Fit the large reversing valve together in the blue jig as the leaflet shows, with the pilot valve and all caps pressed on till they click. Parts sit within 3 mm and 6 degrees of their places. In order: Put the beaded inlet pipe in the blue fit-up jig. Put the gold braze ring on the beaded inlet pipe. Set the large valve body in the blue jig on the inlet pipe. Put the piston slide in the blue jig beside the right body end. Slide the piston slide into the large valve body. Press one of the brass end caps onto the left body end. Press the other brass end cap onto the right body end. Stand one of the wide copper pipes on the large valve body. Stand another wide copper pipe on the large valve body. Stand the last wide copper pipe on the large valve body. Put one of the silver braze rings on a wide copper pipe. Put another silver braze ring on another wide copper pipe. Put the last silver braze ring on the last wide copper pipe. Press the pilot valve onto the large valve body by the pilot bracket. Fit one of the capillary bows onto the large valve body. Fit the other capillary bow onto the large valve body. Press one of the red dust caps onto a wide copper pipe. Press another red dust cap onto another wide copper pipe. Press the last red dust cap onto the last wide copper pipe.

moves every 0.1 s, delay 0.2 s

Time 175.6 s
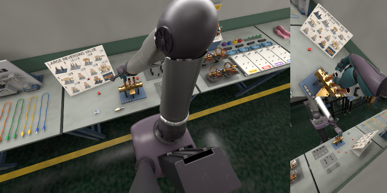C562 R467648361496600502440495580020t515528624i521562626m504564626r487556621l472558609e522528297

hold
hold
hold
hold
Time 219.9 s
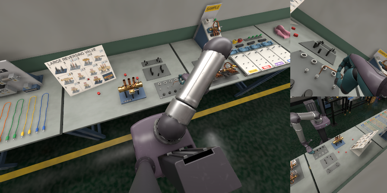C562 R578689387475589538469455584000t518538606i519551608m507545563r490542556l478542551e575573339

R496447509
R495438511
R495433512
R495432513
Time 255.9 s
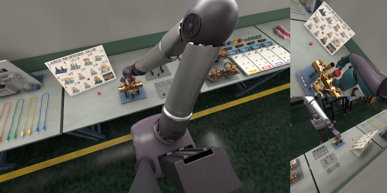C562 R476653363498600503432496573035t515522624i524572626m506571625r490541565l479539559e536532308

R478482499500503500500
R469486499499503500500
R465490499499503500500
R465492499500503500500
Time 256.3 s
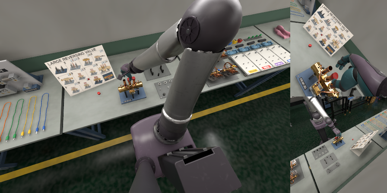C562 R473647363498600503434496575038t515520624i524573626m506573625r490540566l479539559e532529301

R465495499500504500500e460502488
R462496499500504499500e459504488
R456497499500505499500
R448497500500505500500
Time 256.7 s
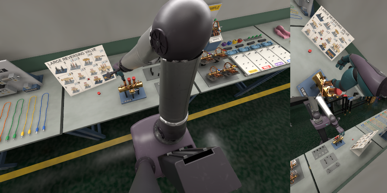C562 R461644363498600502437497577038t515520624i524573626m506573625r490540566l479539559e518529295

R441499499500506500500
R436502499499506500500
R436511498500506500500
R439521498500506500500
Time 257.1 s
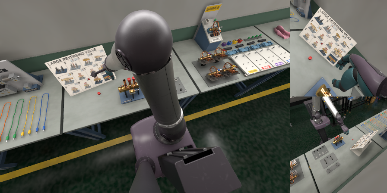C562 R444644363499600502441498581038t515520624i524573626m506573625r490540566l479539559e502532291

R448535498500506500500
R455545499500505500500
R464554500500504500500
R471559500500503501500
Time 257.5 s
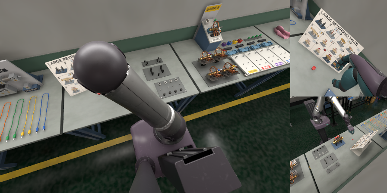C562 R423650363500600501447499585038t515520624i524573626m506573625r490540566l479539559e482542286

R475561499500503501500
R477562499
R478560498500502500500
R481558499500502500500
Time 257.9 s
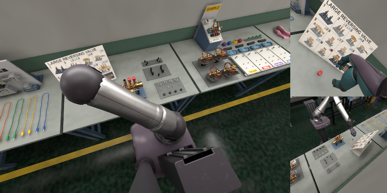C562 R411670363500600500451500587038t515520624i524573626m506573625r490540566l479539559e466558287

R487548499
R494536500500501501500
R499520500
hold
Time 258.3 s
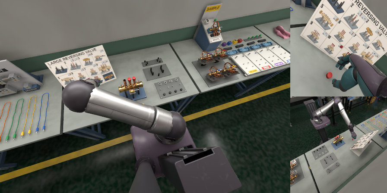C562 R404690363501600500453500588038t515520624i524573626m506573625r490540566l479539559e455576288

hold
hold
R501507499
R502515499
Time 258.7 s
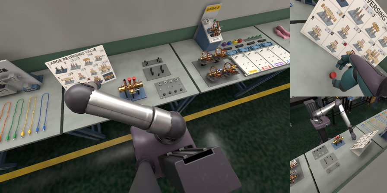C562 R403695363500600500454500589038t515520624i524573626m506573625r490540566l479539559e453580289

R502520499
R502519499
R501512499
hold
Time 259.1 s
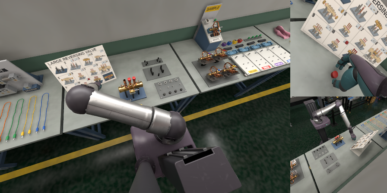C562 R403699363500600500454500589038t515520624i524573626m506573625r490540566l479539559e452583290

hold
hold
Rt500505500i500495500m500495500
hold
Rt500505500i500494500m500495500
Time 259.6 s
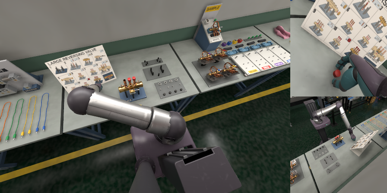C562 R403703363500600500454500589038t515520624i524573626m506573625r490540566l479539559e451585290

Rt500504500i500494500m500495500
Rt500503500i500494500m500495500
Rt500503500i500494500m500495500
Rt500504500i500494500m500495500
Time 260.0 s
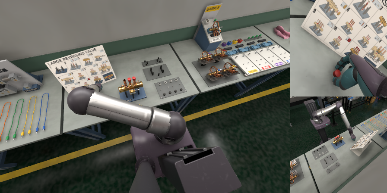C562 R403703363500600500454500589026t515526624i524567626m506567625r490540566l479539559e451585290

Rt500504500i500494500m500495500
Rt501500500i500498500m500499500
Rt501513496i499494497m500495497r500501499
Rt503526491i498489495m499490494r500500497l500500497
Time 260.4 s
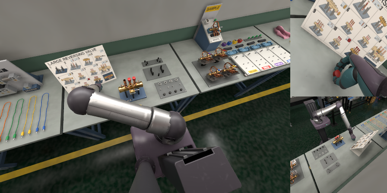C562 R403703363500600500454500589019t515528625i524561626m506562626r490540566l479539559e451585290

Rt504534486i497484493m499485493
Rt504532487r500500497l501500497
Ri497483493m500485493r500500497l501501498
Rl501501498
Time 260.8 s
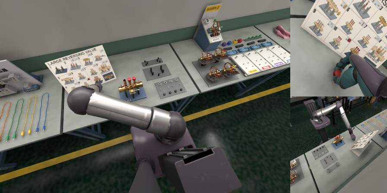C562 R403703363500600500454500589015t515530624i524560625m506561625r490540564l478540557e451585290

Rr500500497l500500498
Rl500500498
Rr500501497l500500498
R502497500
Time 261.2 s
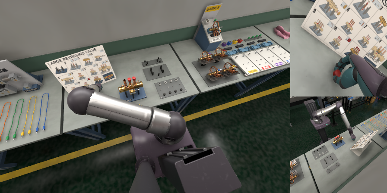C562 R403703363500600500454500589014t515531624i526559625m507561625r490540561l479540554e451585290

R502489500r500501498l500501498
R503477500
R507460499
R513448498t505531486m499484492r500501499l500501499
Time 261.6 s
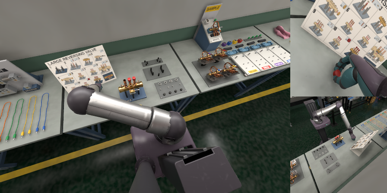C562 R404702363500600500454500589014t515531624i526559625m507561625r490541558l478541552e452585290

R517438498
R519434499
R519433499r500502499
R519433499
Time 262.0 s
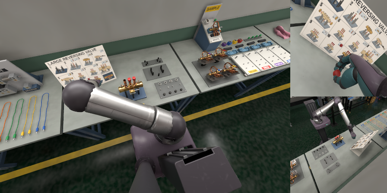C562 R406686363499600500454500589014t515531624i526559625m507561625r490542556l478542551e457571288

R520433499
R522433498
R527436498
R535441498
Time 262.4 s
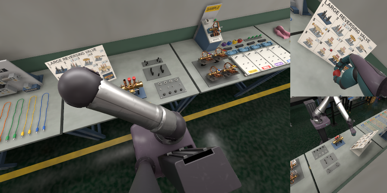C562 R413664362499600500454500589014t515531624i526559625m508561625r490543556l478542551e468555285

R547453498
R556465497t506531487i495483493
R564480496
R568491497
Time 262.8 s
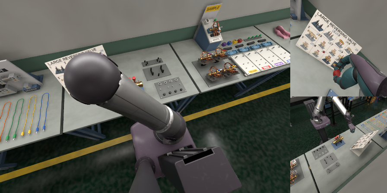C562 R423643362499600500454500589014t515531624i526559625m508561625r490543556l478542551e483541281

R570499497
R569503497
R566507496
R560512496
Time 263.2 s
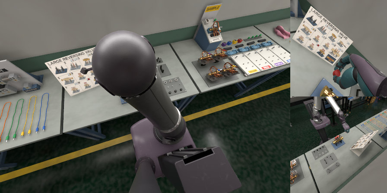C562 R445638362499600500454500589015t516531624i525559625m507561625r490543556l478542551e499532281

R543517497
R524520499
R509516499
hold
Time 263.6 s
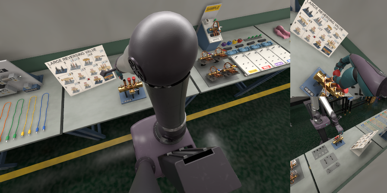C562 R465642361499600500454500589015t516531624i525559625m507561625r490543556l478542551e512528284

hold
hold
R502502500502500500500
R502505500503500499500
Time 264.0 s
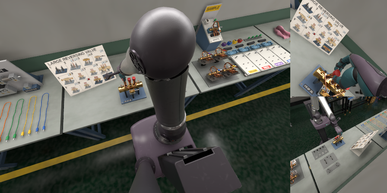C562 R467646360500600500454500589015t516531624i525559625m507561625r490543556l478542551e512528287

R502507500503500499500
R501506500
R502507500
R502507499
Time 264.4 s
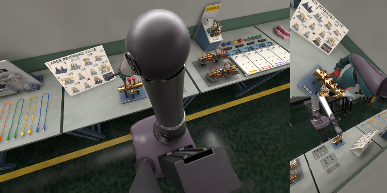C562 R468648361501600502454498589015t516531624i525559625m507561625r490543556l478542551e509529286

R502509499
R501509499
R501509500
R501508499
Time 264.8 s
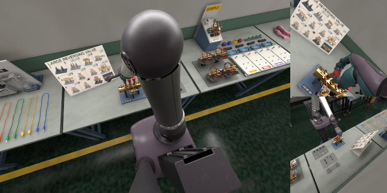C562 R468650361501600503454498589015t516531624i525559625m507561625r490543556l478542551e507530288

R502508499
R502510498
hold
hold
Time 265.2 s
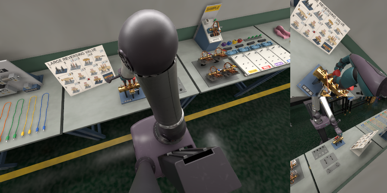C562 R467653361500600504454497589015t516530624i525559625m507561625r490543556l478542551e506531291

R502504498t503532486i496484493m498485493
R502500498
R502499498
hold
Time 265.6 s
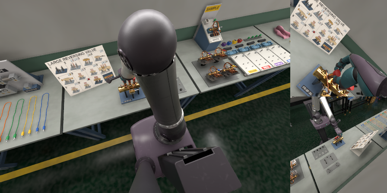C562 R467653361500600504454497589015t516530624i525559625m507561625r490543556l478542551e506531291

hold
hold
Rt502516495i498492497m499492496
Rt501500500i500499500m500499500
Rt500498500i500502500m500502500
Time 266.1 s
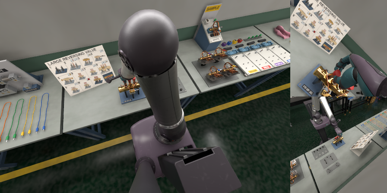C562 R468652361501600503454498589014t515531624i525559625m506561625r490543556l478542551e506530290

Rt500496500i500504500m501504500
Rt500492500i500511500m500510500r500499502l500499501
Rt500492500i500512500m500510500r500496504l501497503
Rt500496500i499507500m500506500r500499505l500498504
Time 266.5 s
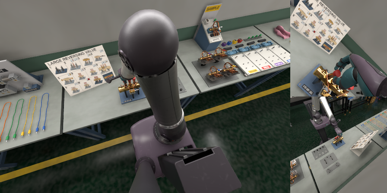C562 R468653361501600503454498589020t515528624i525562625m506563625r490543556l478542551e506530290

Rr500499503l501499506
Rm500499500r500500506l501500505
hold
Rr500499504l500500502
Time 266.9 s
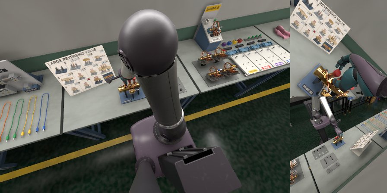C562 R468653361501600503454498589036t515522624i524572625m506572625r490541560l478540555e506530290

hold
Rr500500501l500500501
hold
R502494500t500487500i500513500m500513500
R502485500500500501500t500476500i500525500m500525500
